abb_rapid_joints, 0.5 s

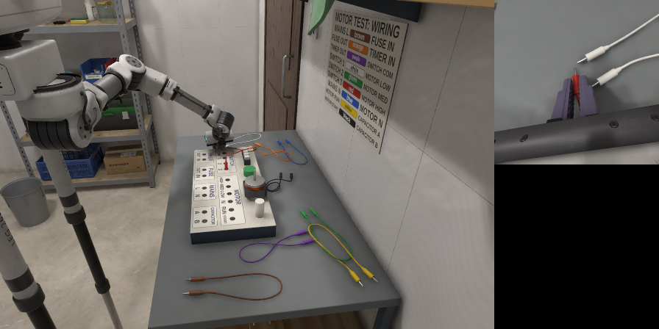R joints -81 99 126 88 -61 -72 56, 589 525 19, -15 63 -76, 97 25 1, 9. Torso joints 674. Base. Camera 584 -718 636, 10 86 -50, 99 -12 -1
MoveAbsJ [-81.1,98.9,126.0,88.1,-60.5,-71.9,55.5], vmax, fine, tool0;
g_MoveTo 9.5;
Set_torso [674.0];
Set_base [0.0,0.0,0.0];

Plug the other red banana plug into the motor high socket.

MoveAbsJ [-85.6,102.8,119.3,94.5,-62.1,-75.8,42.8], vmax, fine, tool0;
g_MoveTo 0.0;
